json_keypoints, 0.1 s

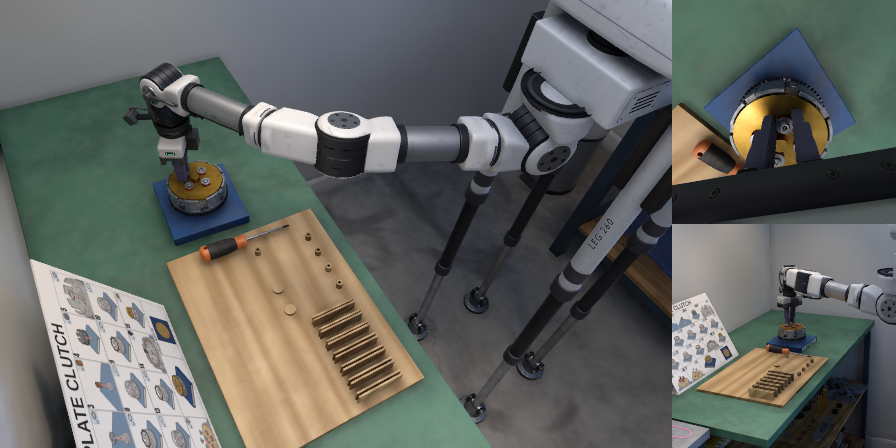R 787 -412 104, 1 0 -100, -45 -89 0, 19. Base. Camera 932 410 933, -35 -52 -78, -87 49 7
{"arm": {"points": [786.2, -411.8, 224.2, 795.6, -394.3, 104.3, 778.1, -428.8, 104.1]}, "base": [0.0, 0.0, 0.000]}

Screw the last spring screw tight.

{"arm": {"points": [784.7, -413.0, 225.2, 793.7, -407.6, 105.2, 777.0, -418.7, 105.2]}, "base": [-0.1, 0.0, 0.000]}
